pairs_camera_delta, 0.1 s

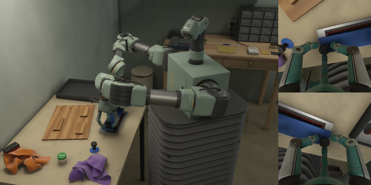R -114 71 1608, 1 87 50, 40 -46 79, 37, tips 0 -27 147, 23 13 147, -23 13 146. L -156 157 1457, 2 87 50, -6 -50 87, 38, tips 0 27 147, 23 -14 147, -24 -14 146. Base. Camera 915, -2 -87 -49

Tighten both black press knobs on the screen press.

R: position x=+0 y=+0 z=+0 rotation rx=-0.6 ry=-29.5 rz=-16.9 grip=-7 thumb thumb_x=+0 thumb_y=+5 thumb_z=+0 index index_x=-4 index_y=-3 index_z=+0 middle middle_x=+6 middle_y=-3 middle_z=+1 | L: position x=+0 y=+0 z=+0 rotation rx=-0.6 ry=-33.0 rz=-18.8 grip=-1 thumb thumb_x=+0 thumb_y=+1 thumb_z=+0 index index_x=+1 index_y=+0 index_z=+0 middle middle_x=+0 middle_y=+0 middle_z=+0 | base forward=+0 left=+0 turn_left=+0.0
